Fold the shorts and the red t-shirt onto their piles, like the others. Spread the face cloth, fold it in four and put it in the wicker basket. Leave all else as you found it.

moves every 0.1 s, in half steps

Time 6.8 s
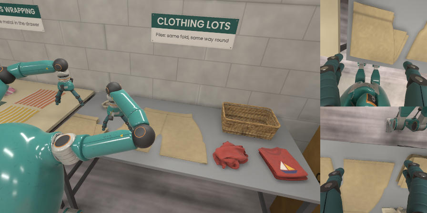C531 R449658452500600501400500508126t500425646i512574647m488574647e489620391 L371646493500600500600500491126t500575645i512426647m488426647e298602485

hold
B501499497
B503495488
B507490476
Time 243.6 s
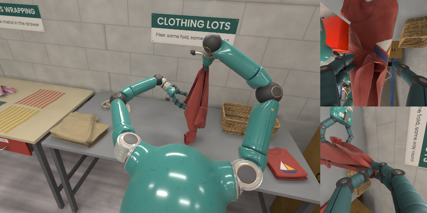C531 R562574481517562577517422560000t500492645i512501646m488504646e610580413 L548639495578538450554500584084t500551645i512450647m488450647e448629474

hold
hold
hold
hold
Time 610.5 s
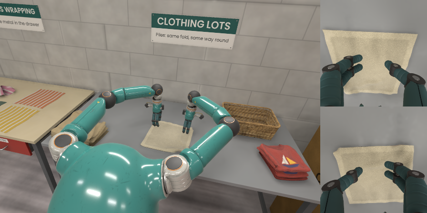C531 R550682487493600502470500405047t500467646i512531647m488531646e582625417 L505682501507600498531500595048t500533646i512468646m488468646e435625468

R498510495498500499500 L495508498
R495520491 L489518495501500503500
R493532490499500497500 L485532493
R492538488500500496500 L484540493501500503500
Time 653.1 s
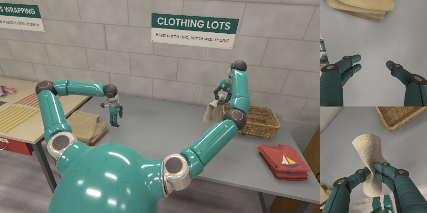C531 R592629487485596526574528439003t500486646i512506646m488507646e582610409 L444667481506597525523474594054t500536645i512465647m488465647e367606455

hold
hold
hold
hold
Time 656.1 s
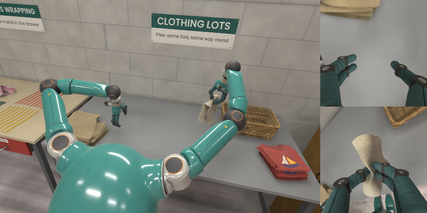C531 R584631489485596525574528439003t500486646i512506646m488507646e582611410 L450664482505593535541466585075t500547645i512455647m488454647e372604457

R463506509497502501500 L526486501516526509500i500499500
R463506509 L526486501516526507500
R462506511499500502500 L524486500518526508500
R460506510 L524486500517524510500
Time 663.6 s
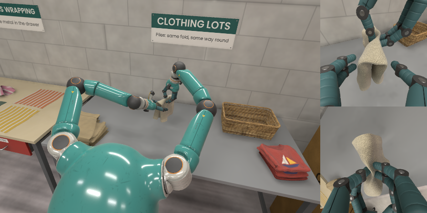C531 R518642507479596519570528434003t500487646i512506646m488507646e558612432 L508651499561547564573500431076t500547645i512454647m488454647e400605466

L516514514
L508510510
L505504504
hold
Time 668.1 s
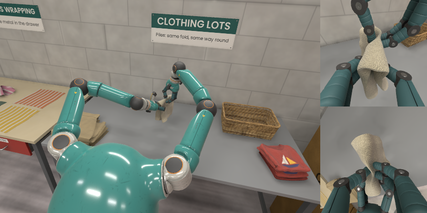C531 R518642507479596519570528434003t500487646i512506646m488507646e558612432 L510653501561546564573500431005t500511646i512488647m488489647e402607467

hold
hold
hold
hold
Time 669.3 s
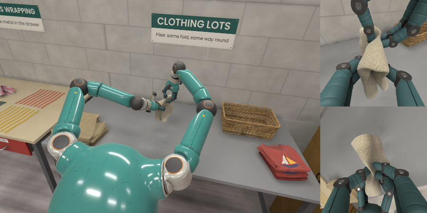C531 R518642507479596519570528434003t500487646i512506646m488507646e558613432 L510653501561546564573500431005t500511646i512488647m488489647e402607467

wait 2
Rt500522488i500487493m500486493
Rt500500498i500509500m500507500
Rt500473501i500532502m500529502
Rt500467501i500539502m500535502
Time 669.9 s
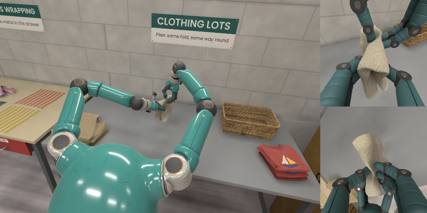C531 R518642507479596519569528434014t500483645i512514646m488515647e558612432 L510653501561546564573500431005t500511646i512489647m488489647e402607467

Rt500464500i500534501m500534500
Rt500480498i500521498m500522498
Rt500492499
Ri500504499m500504499
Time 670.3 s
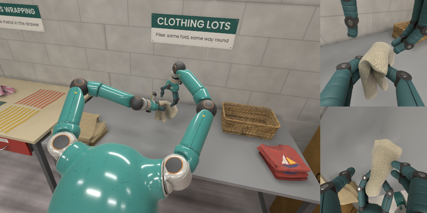C531 R518642507479596519569528434081t500450645i512547647m488548647e558612432 L510653501561546564572500431005t500511646i512489647m488489647e402607467

hold
hold
hold
hold
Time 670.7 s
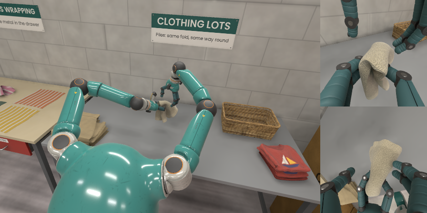C531 R518642507479596519569528434082t500450646i512549646m488549646e558612432 L510653501561546564572500431005t500511646i512489647m488489647e402607467

hold
hold
R504492500
R512474497
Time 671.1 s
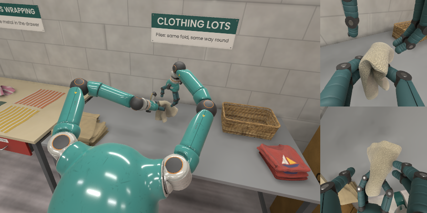C531 R518641507479596519569528434082t500450646i512549646m488549646e558612432 L510653501561546564573500431005t500511646i512489647m488489647e402607467

R520460494
R530452492
R535460490503496497500 L500498500494496499500
R539478487511490496500 L500496500485490500500
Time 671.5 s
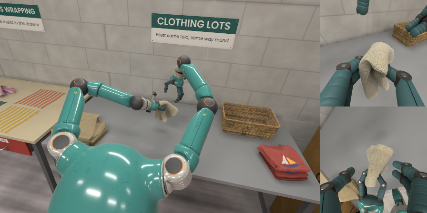C531 R524632505480596520570528435082t500450646i512549646m488549646e559608430 L510653501560547564573499432005t500511646i512489647m488489647e403607467

R541492483515486496500 L497494501478484499500
R544498481515484496500 L496492500477482498500
R540498479516484494500 L493492501477482498500
R537498477516484494500 L490492502477482498500
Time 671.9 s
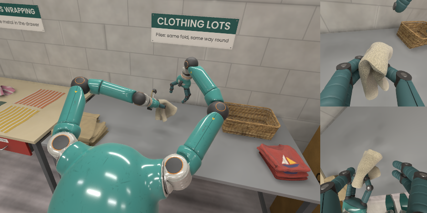C531 R534631501481594529578532447082t500450646i512549646m488549646e570610423 L509652501553558562581487443004t500511646i512489647m488489647e405604466

R530498477515484496500 L490490502477482496500
R522500477515484496500e541504459 L491492505477482496500
R511500476518484495500 L491494505477482498500
R502502477518482495500 L492494503477482498500
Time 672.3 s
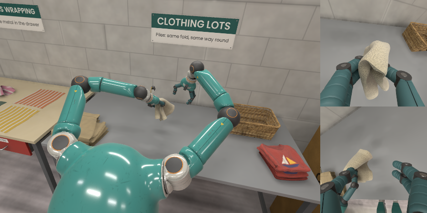C531 R538631496480590538585535461082t500450646i512549646m488549646e579611414 L507650502546567558588477458004t500510646i512489647m488489647e406603465

R496504474518482495500 L492494503477482498500e511492496
R495506473518482495500 L490496507477482498500
R494508471518480495500 L492496507477482498500
R490510469518480495500 L493496506477482498500
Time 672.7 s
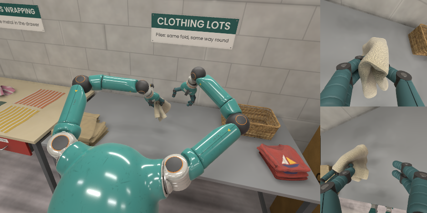C531 R537632491478585548591535479082t500450646i512549646m488549646e586613405 L505649502539577551592469475004t500510646i512489647m488489647e407602465

R489510471520482496500 L493496506477484496500
R489510471520482496500 L491496505477482496500
R486512472519480493500 L490498507477482498500
R487512474519480493500 L491498505477482498500
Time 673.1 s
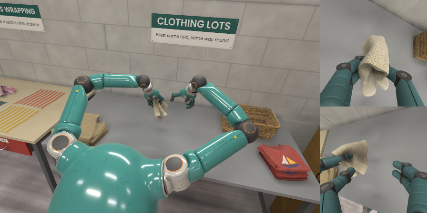C531 R534634484474578556594533497082t500450646i512549646m488549646e592616396 L503649503535584541593465493004t500510646i512489647m488489647e409603465

R488512479518482495500 L491496505477482498500
R486510483520482496500 L493496506478484499500
R481508485520480496500 L493496506479484497500
R478508486520480494500 L491496505479484497500
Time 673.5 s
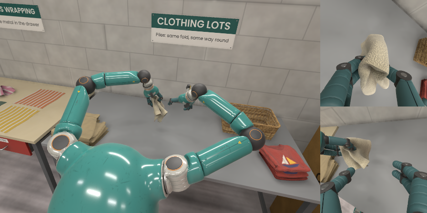C531 R531636480469571564595528515082t500450646i512549646m488549646e595618389 L501648504532590531593464511004t500510646i512489647m488489647e411604466

R472508489520480494500 L491496505479484497500
R469510490519480493500 L493496506478484499500
R464510492520480494500 L493496506478482499500
R459508494520480496500 L494498504481484498500
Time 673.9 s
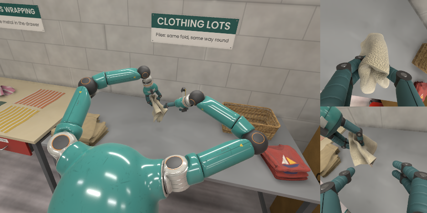C531 R524638478463562569592519533082t500450646i512549646m488549646e596620386 L500647505530593520590466528004t500510645i512489647m488489647e414605466

R460508495518482495500e500500500 L492496503481486498500
R464508497515484496500 L492496503483486499500
R470504499512486497500 L494498504487488499500
R478504501510490498500 L499498502490492498500
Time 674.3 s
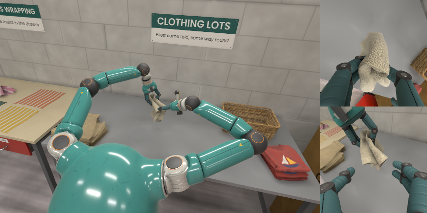C531 R516639478456555571588511546082t500450646i512549646m488549646e596620387 L498647505529595511586469541004t500510645i512489647m488489647e415606467

R487504500507494499500 L499498502494496499500
hold
R500500500
hold
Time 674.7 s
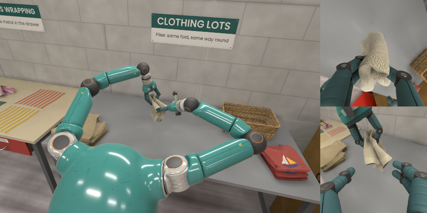C531 R514640478454553571587509549082t500450646i512549646m488549646e596621388 L498647506530595509585470543004t500510645i512489647m488489647e416607467

hold
hold
hold
hold
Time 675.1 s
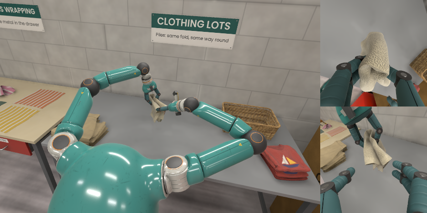C531 R514640478454553571587509549082t500450646i512549646m488549646e596621388 L498647506530595509585470543004t500510645i512489647m488489647e416607467

hold
hold
hold
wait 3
R499500506496498498500t500494500i500507500m500507500
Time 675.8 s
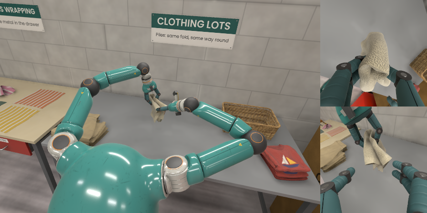C531 R514640478454554571587509549082t500450646i512549646m488549646e596621388 L498647506530595509585470543004t500510645i512489647m488489647e416607467

R498498514492496498500
R496498523486492496500t500494500
R496498529482490496500i500502500
R497498531482490496500
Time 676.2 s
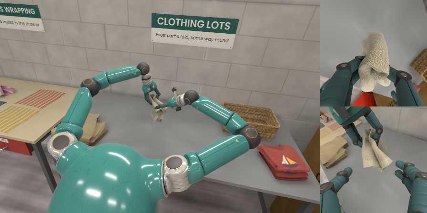C531 R513639483452562562584513553094t500444646i512555647m488555646e594621395 L498647506530595509585470543004t500510645i512489647m488489647e416607467

R497498531482490496500
R496498527485490495500
R494498522486492496500
R497498516490494498500
